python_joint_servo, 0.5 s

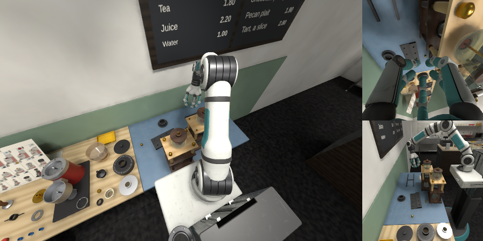R joints 24 36 86 10 78 -152, 553 -180 347, -23 30 -93, -51 78 37, 33, tips 0 -25 146, 23 -8 147, 14 20 146, -14 20 147, -24 -8 147. Torso joints 852. Base. Head -25 52. Camera 12 147 972, 56 -26 -79, -42 -91 0
arm.servo_j([0.427, 0.624, 1.503, 0.177, 1.356, -2.647])
arm.gripper.move(0.033)
arm.move_thumb(0.000, -0.025, 0.146)
arm.move_index(0.023, -0.008, 0.147)
arm.move_middle(0.014, 0.020, 0.146)
arm.move_ring(-0.014, 0.020, 0.147)
arm.move_little(-0.024, -0.008, 0.147)
torso.move(0.852)
base.move(0.000, 0.000, 0.000)
head.move(-0.437, 0.907)

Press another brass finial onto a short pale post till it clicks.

arm.servo_j([0.436, 0.634, 1.492, 0.176, 1.361, -2.657])
arm.move_thumb(0.000, -0.024, 0.146)
arm.move_middle(0.014, 0.019, 0.146)
base.move(-0.001, 0.062, 0.001)
